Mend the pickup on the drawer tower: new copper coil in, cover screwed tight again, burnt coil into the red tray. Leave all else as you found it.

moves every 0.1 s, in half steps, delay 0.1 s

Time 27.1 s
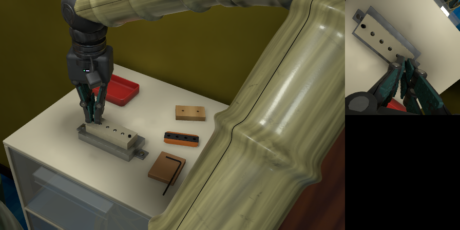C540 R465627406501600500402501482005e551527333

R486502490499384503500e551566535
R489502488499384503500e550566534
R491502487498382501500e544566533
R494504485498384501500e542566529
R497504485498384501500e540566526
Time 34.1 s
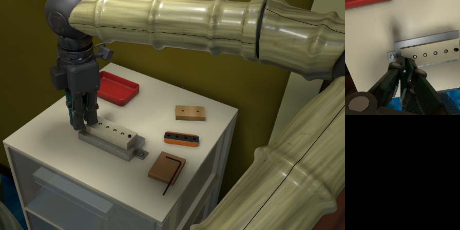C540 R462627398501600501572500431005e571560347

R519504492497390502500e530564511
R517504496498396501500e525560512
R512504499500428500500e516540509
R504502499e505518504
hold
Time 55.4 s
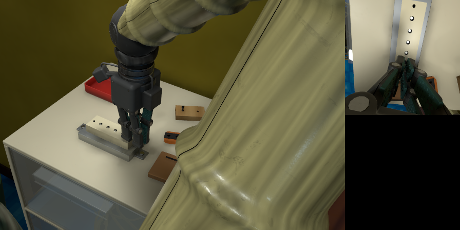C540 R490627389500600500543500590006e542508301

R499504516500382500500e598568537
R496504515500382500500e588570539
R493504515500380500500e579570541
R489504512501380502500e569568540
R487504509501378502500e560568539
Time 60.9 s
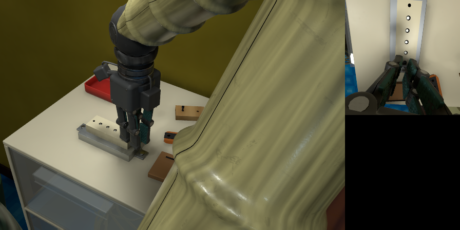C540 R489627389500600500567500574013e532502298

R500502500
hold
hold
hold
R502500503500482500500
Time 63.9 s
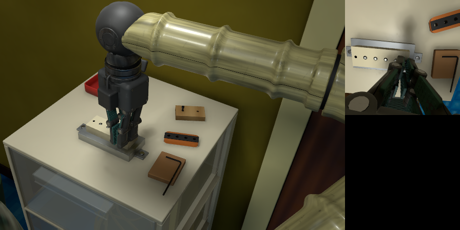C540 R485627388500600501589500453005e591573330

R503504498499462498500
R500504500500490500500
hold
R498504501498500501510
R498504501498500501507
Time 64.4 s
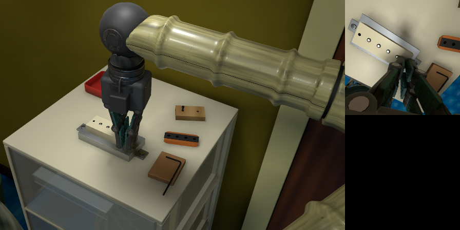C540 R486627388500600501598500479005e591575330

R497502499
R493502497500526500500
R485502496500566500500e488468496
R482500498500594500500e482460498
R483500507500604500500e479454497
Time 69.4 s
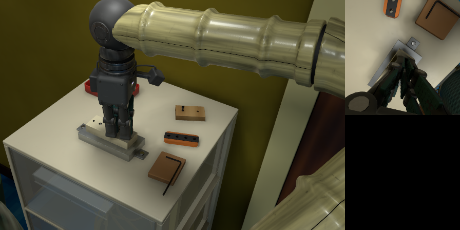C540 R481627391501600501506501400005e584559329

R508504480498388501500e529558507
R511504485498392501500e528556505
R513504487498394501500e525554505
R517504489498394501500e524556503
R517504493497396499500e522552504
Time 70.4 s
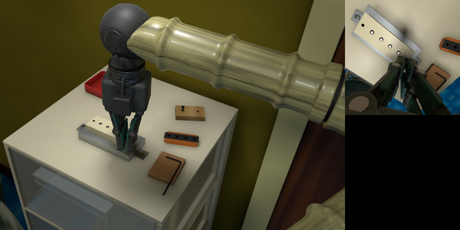C540 R486627386500600501600500490005e592577330

hold
hold
R500488500
R500476500
R498464501
R501460502
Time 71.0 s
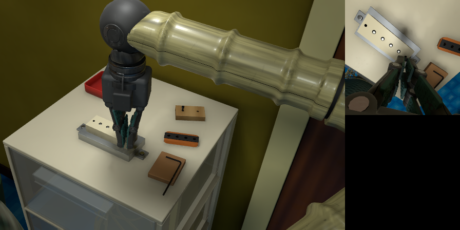C540 R486622386500600501600500490005e592574329

R512472511e499496496
R526486524500504500500e507510495
R548498545500508500500e512516489
R567498563500510500500e514518485
R580500571500512500500e516520484
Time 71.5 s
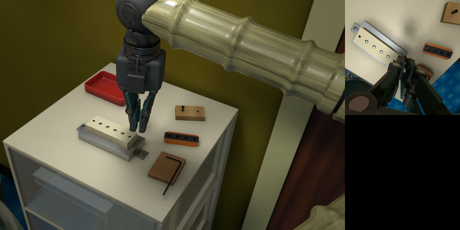C540 R495618395500600500599500486005e594576327

R584502576502512499500e513522491
R584500576501512497500e509518496
R581500573501512497500e506514498
R569504562502510499500e503510501
R553512549502508499500e504514502
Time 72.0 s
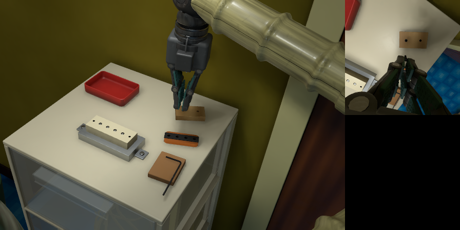C540 R517618414500600499597500475005e596581325

R533524531502506499500
R515534514
R503524505
hold
hold
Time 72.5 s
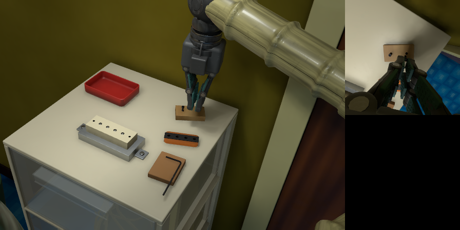C540 R521624418500600500596500473005e597584326

hold
R500500500
R503504501
R506508501
R506510501
R501510502
R498510501
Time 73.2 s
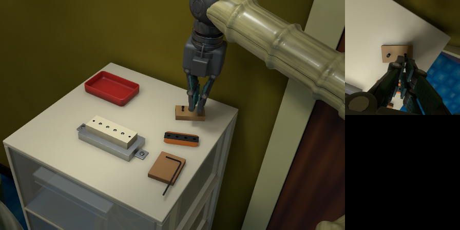C540 R523626418500600500596500473005e597585325

R497512499
R499512498
R500510500
R498510501
R498510501
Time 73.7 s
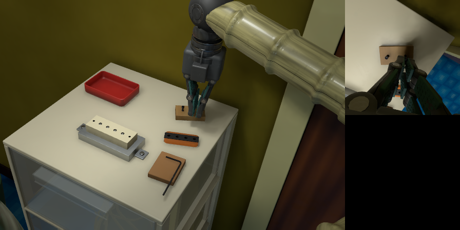C540 R522629418500600500596500473005e598586325

R500510500e502512503
R500510500
R500512500
R499512498
R500500500
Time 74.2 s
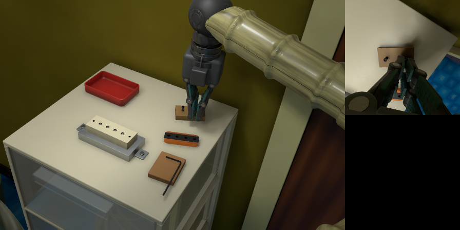C540 R522631418500600501596500473005e598587325

R500498500
hold
hold
hold
R498500501
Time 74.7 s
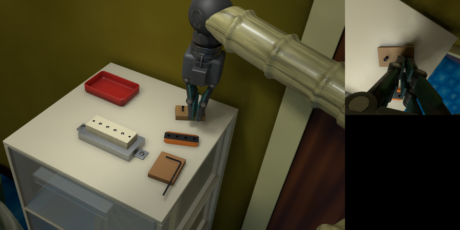C540 R522631418500600500596500473005e598587325

R498502501
R497506499
R497508499
R500500500
hold
hold
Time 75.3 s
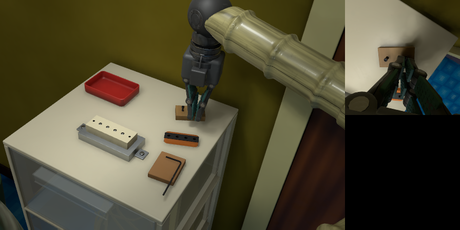C540 R522631418500600500596500473005e598587325

hold
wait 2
R500500500500500500510
R499500498500500500507
hold
hold
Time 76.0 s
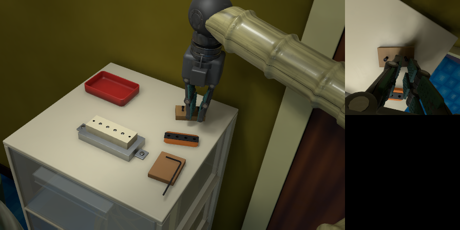C540 R522631418500600500596500473014e598587325

R498492501
R498474501
R494460499500506500540
R482460491500520500540e491478504
R465472485500536500540e489476505
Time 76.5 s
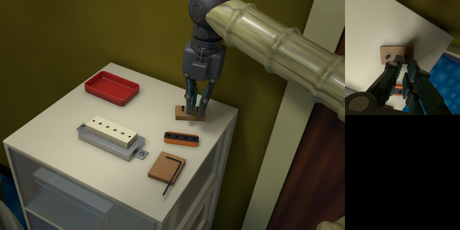C540 R521625418500600500595500469025e597583325

R448486477500554500522e486470507
R436494471499570498500e482464510
R429498466499578498500e479460512
R426500466500580500500e476458511
R426500466500582500500e474454511
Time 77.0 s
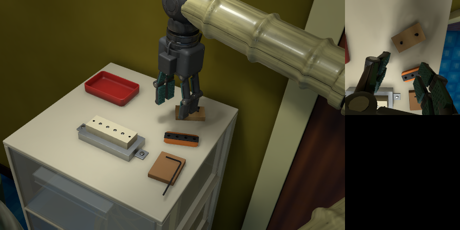C540 R506623411501600500562500422058e592573328

R425498464498582501500e470452513
R426498466498582501500e469450511
R426500466501582502500e465448512
R426500466501582502500e459444511
R430498468500574500500e458444509
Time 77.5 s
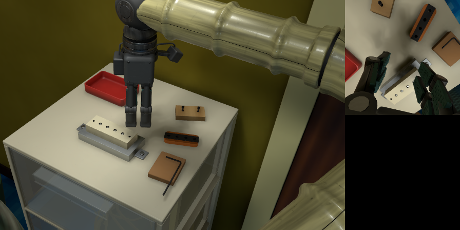C540 R486623401500600500491500400058e582559331

R447498476498558501500e466458507
R464498483498540501500e478472503
R484500491498520501500
R494500499500506500500
hold
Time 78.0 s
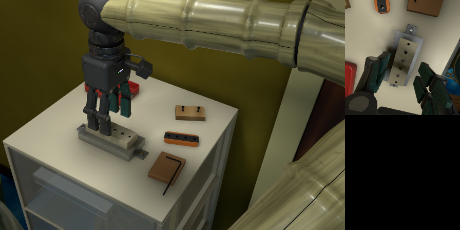C540 R476622396501600500453500412058e576551333

hold
R502518499501498502500
R503538501501496502500
R503544501e508522512
R500534500e506518513
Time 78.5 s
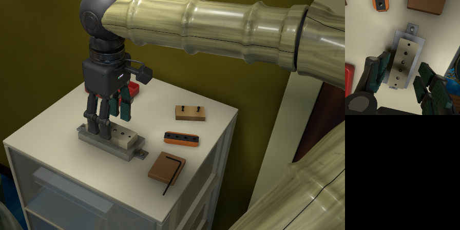C540 R476628397500600500455500411058e577554334

R497518499
hold
R500500500
R500498500500500500460
R500498500500500500460
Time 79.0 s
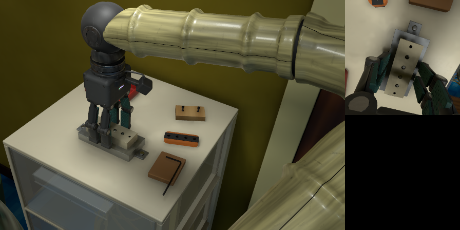C540 R476631397500600500455500411058e578555335

R500500500500500500460
R500500500500500500462
hold
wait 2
R500496500
R500494500
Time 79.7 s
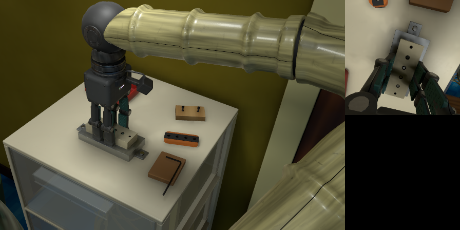C540 R476631397500600500455500411037e578555335

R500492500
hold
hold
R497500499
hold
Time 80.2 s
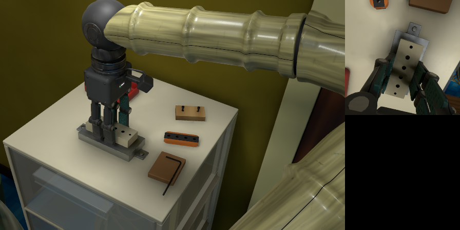C540 R476630397500600500455500411037e578555334

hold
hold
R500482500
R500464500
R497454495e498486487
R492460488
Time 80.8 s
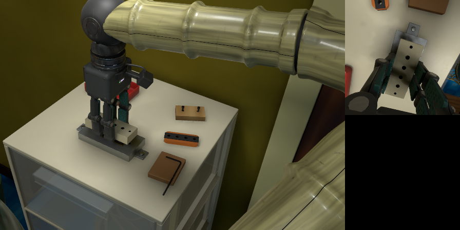C540 R476625396500600500455500411038e577552332

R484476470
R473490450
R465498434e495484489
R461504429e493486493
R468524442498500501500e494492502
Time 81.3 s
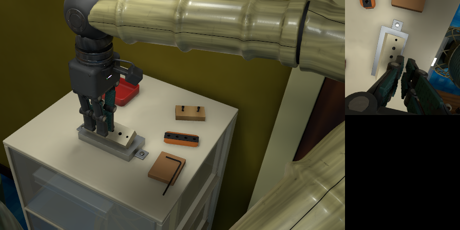C540 R469621385500600501455501411000e575547329

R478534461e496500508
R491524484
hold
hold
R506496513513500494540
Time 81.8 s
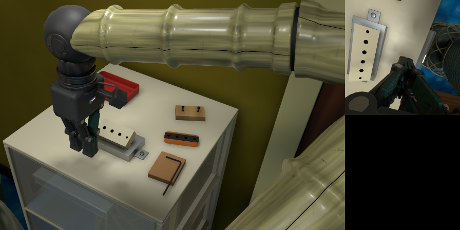C540 R466626378500600500455500411000e575547330

R514492527527500486540
R522486539540500477540e475452474
R526482548548500474537e470450474
R523482545545500477500e471454476
R517486532535500483500e476464483
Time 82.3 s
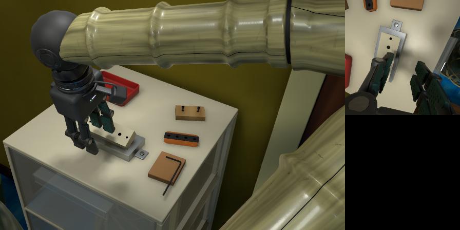C540 R471623387515594530457534416058e569536324

R510492518520500491500e484480491
Re493492497
hold
hold
R505518507499502498500
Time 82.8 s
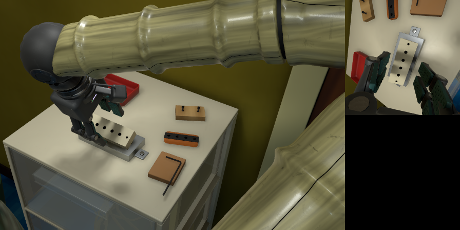C540 R473621390521589541460546421058e567534323

R509536516
R511538519e503520522
R507530514e505518518
R505516507e502510511
Re499502503
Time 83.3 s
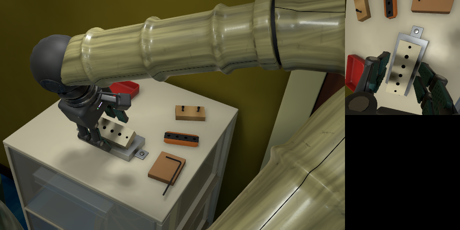C540 R475629394522589541459546421058e567537328

R497500499
R499500498502500499460
R500500500502500499460
R500500500500500500460
R501498504500500500460
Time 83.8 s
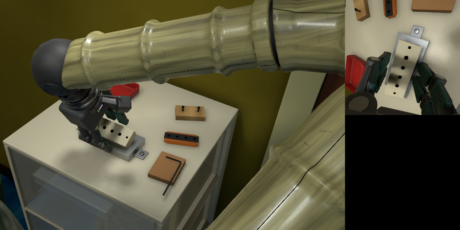C540 R474630393522589541459546421045e567537328

R505496511502500499460
hold
R505496511504502499500
hold
hold
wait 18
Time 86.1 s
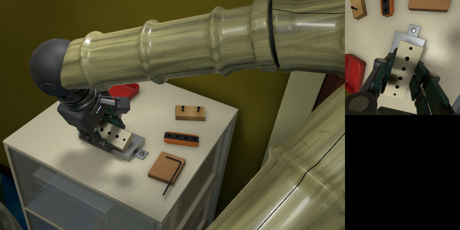C540 R474630392521589539460545420040e567537328

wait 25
R503478508
R499464503503502501500
R493464486493500505500e508496483
R482478471482500510500e513510494
R476492458468500517500e517522503
R468502447459500521500e522534514
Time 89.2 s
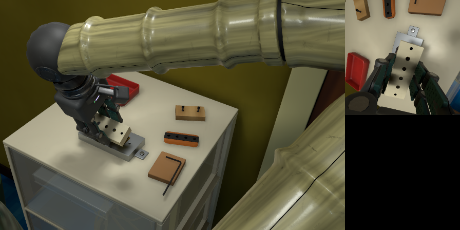C540 R472623389517593533457537417037e569537325

R468514447457500522500e523542526
R475528456462500519500e520544530
R484540472473500514500e516540530
R491542484484500509500e511534526
R494526492491500504500
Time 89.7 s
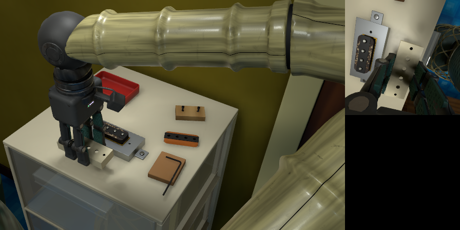C540 R466630378502600502454503411037e574547332

R498508497
R500500500500500500500
R500500500
hold
R500504500
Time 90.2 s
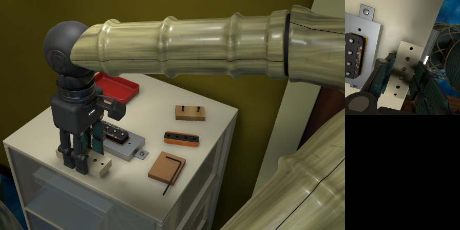C540 R465632377500600500454500411037e574548333

R500508500
R500512500
R500512500
R499510498
R499508498
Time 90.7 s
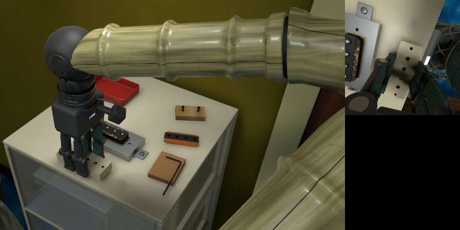C540 R466635377501600500454500411037e574549334

R498508501
R498508501
R500500500
hold
hold
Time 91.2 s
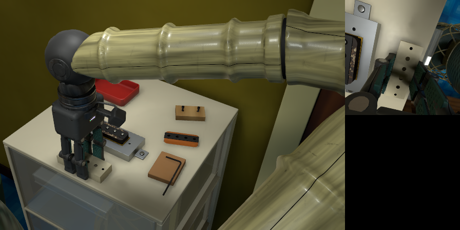C540 R466636377501600500454500411037e574549334

hold
hold
hold
R498500501500500500514
hold
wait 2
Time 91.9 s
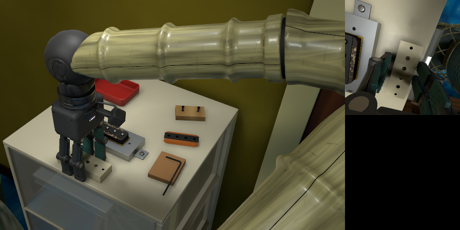C540 R465636377501600500454500411052e573549334

R500498500
R500484500
R500468500
R501452502
R504444509e504488481
R513454525e507498488
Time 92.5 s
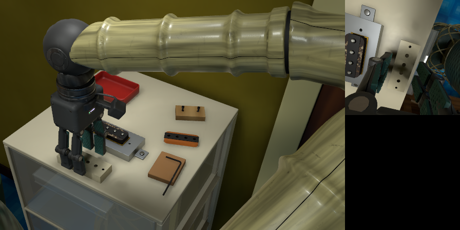C540 R466628378501600500454500411052e574546330

R522472543e509508499
R530490562e512516507
R537500572501500502500e511522509
R534502564e510522510
R526502548e506516508
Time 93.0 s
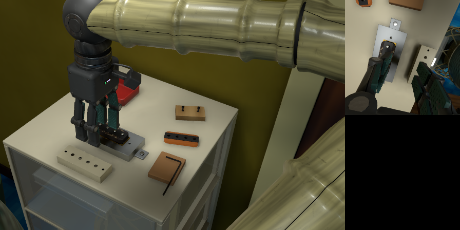C540 R473623392500600500454500411052e576550331

R513502525
R504500509
hold
hold
R497518499
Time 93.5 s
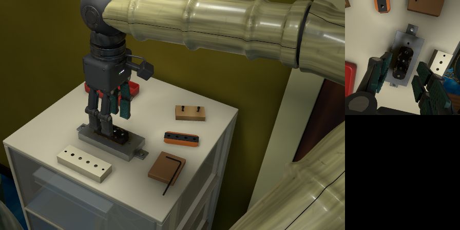C540 R476623397500600500454500411052e577551332

R497534499499500498500
R498538501
R500530500e505514511
R499516498
R500504500
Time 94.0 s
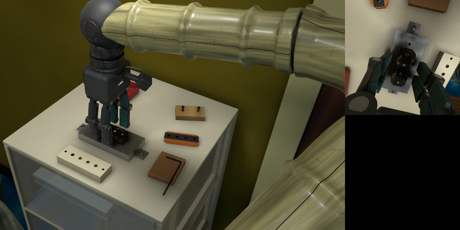C540 R476630397500600500454500411052e577553335

hold
R500500500500500500460
R500500500500500500460
R500500500500500500460
R499498498500500500469
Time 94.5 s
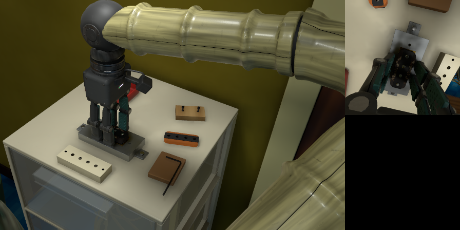C540 R476631397500600500454500411030e577553335

R499500498
hold
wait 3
R499484498
R499468498
R497458499
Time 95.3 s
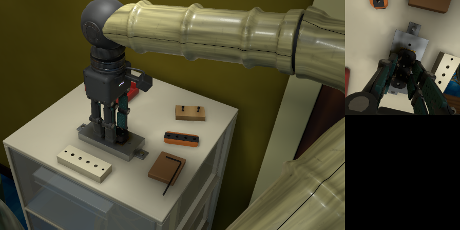C540 R476628397500600500454500411030e576552333

R498458504e497490492
R498470518
R496486537
R491496562
R489500583e469508550
